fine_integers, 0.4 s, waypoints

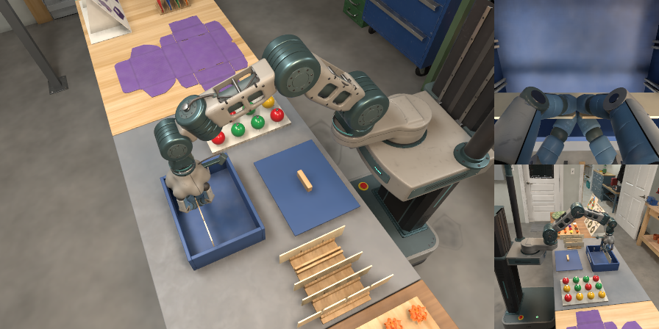R 693 9 110, 0 1 -100, 65 76 1, 4, tips 0 -11 156, 11 0 157, 0 12 156, -12 0 156. Base. Camera 662 509 931, -14 -56 -82, -94 33 -7
69346,923,11033,-10881,-29429,-181,423,0,-1087,15587,1064,0,15659,0,1236,15617,-1215,0,15616,0,0,0

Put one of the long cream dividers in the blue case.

69380,917,10303,-10880,-29430,-181,0,0,113,14887,-1136,100,14259,100,-864,14316,885,100,14316,23,0,-4
